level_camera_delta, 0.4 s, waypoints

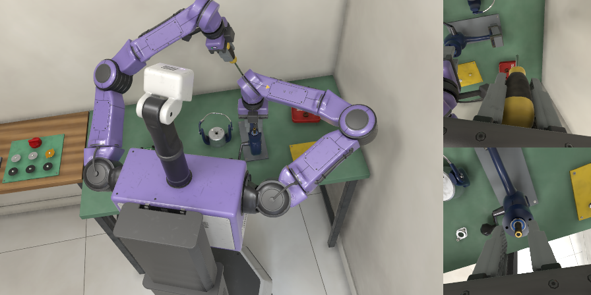R 6 1108 856, 0 100 0, 100 0 -7, 30. L -62 884 985, 25 94 24, 17 -29 94, 30. Base. Camera 1281, -8 82 57, 100 9 0

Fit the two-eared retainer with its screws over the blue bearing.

R424495473507519497503 L499499498500500500471 B500500500
